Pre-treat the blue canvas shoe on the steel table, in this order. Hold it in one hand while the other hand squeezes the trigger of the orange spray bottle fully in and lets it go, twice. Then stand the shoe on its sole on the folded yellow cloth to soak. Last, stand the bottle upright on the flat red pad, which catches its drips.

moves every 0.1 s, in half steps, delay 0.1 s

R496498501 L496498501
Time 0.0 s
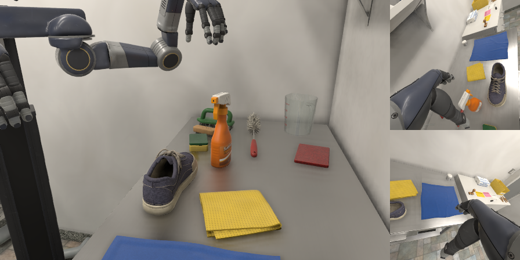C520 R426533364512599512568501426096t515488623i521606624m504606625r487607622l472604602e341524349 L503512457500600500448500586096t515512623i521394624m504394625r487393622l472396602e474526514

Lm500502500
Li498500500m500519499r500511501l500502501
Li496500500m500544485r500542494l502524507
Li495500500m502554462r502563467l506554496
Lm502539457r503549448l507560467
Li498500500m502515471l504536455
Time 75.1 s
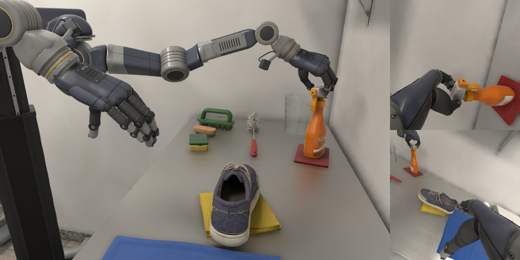C520 R466549374512597523597493478096t515487623i521605624m504606626r487607622l472604602e363533360 L594551467546584529429514569018t514468624i522436625m506435625r490457556l478458551e482533492

Lt500502500i500498500m500498500
Lt500502500i500497500m500497500
Lt500503500i500496500m499497500
Lt501513500i500488500m500489500r500501502l500501501
Lt501520500i500481500m500482500r500502506l501502505
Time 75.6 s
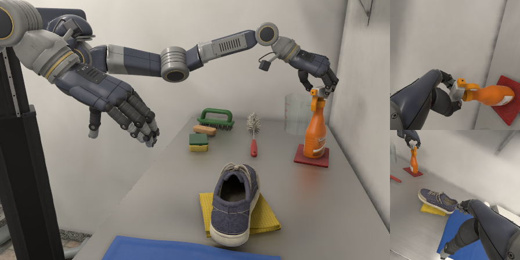C520 R466549374512597523597493478096t515487623i521605624m504606626r487607622l472604602e363533360 L594552467545584529429514569025t514472624i523432625m505431625r490457556l478458551e482533493

Lt501524500i501476500m501475499r500502504l500502504
L496496501t500518500i501484500m501484500r500503504l501501505
Lt500510500i500493500m501493500r500502504l501501504
Ll501501504
Ll500500502
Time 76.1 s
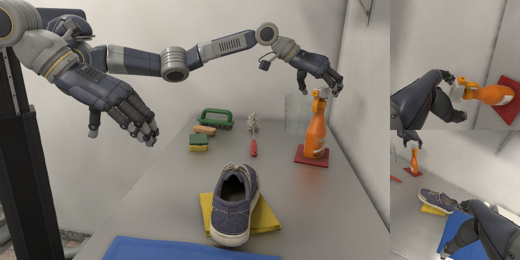C520 R466549374512597523597493478096t515487623i521605624m504606626r487607622l472604602e363533360 L594551467545584529429514569079t515500624i524406625m506405625r490461563l479461557e482533493

Lr500499501l500500501
Lr500499501
Lr500499501
Lr500500501
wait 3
L496494499
L489480497
L481462492
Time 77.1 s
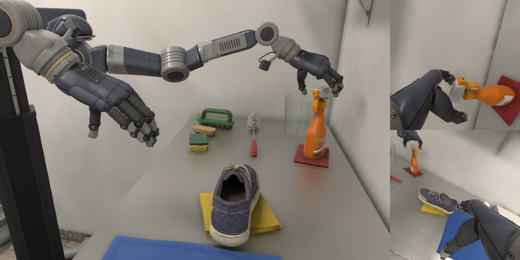C520 R466549374512597523597493478096t515487623i521605624m504606626r487607622l472604602e363533360 L594551467545584529429514569080t515501624i523405625m506405625r491460566l479461559e482533492

L473444493
L463432491
L446430498
L431434506e485492543
L427442513e483492546
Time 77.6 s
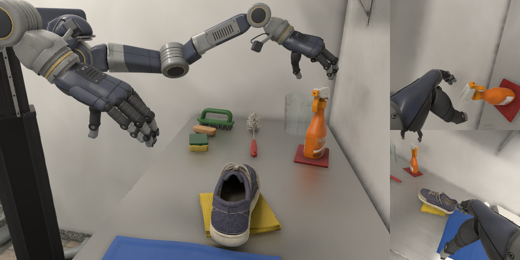C520 R466549374512597523597493478096t515487623i521605624m504606626r487607622l472604602e363533360 L584535465546584529429514569080t515501624i523405625m506405625r491460566l479461559e480530501

L428452517e482496542
L436462517
L445470512
L457476509
L467480509
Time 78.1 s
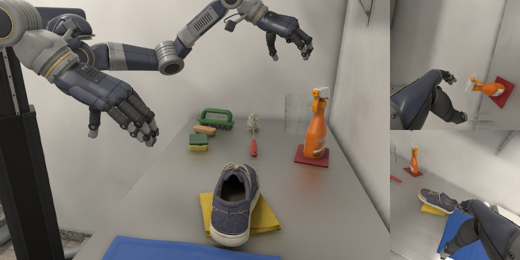C520 R466549374512597523597493478096t515487623i521605624m504606626r487607622l472604602e363533360 L568524469546584529429514569080t515501624i523405625m506405625r491460566l479461559e476530509

L479486506
hold
hold
hold
hold
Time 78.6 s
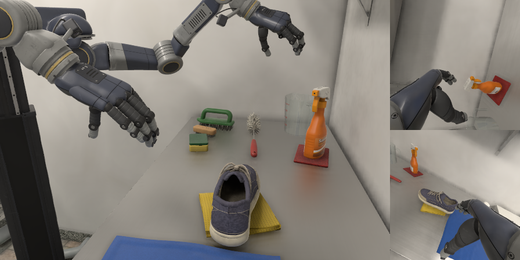C520 R466549374512597523597493478096t515487623i521605624m504606626r487607622l472604602e363533360 L564522470546584529429514569080t515501624i523405625m506405625r491460566l479461559e475529511

hold
hold
hold
hold
hold
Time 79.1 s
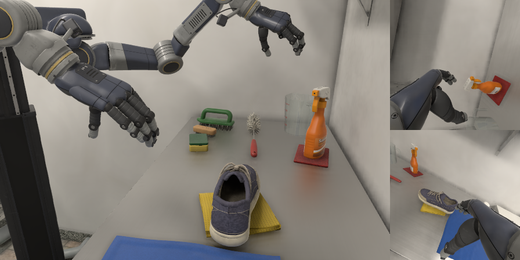C520 R466549374512597523597493478096t515487623i521605624m504606626r487607622l472604602e363533360 L564522470545584529429514569080t515501624i523405625m506405625r491460566l479461559e475529511

hold
hold
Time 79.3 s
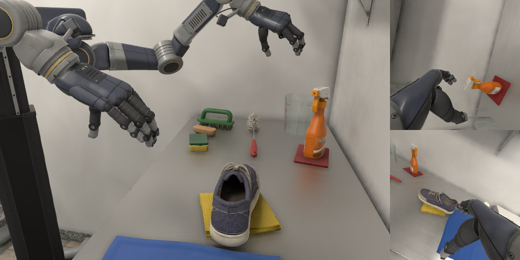C520 R466549374512597523597493478096t515487623i521605624m504606626r487607622l472604602e363533360 L564522470545584529429514569080t515501624i523405625m506405625r491460566l479461559e475529511

hold
hold
hold
hold
hold
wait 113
done
